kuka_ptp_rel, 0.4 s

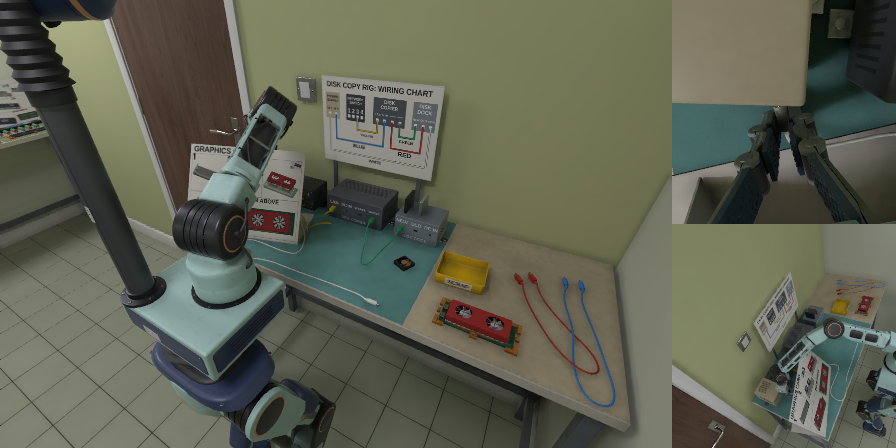R joints -12 64 46 68 -45 66 41, 542 363 891, 0 0 -100, 30 -95 0, 10. Torso joints 381. Base. Camera -301 -499 1527, 70 45 -56, 53 -85 -2

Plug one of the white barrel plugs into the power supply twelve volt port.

PTP_REL {A1 -5.50, A2 1.30, A3 -2.26, A4 -7.04, A5 2.63, A6 2.68, A7 10.22}
GRIP(0.2)
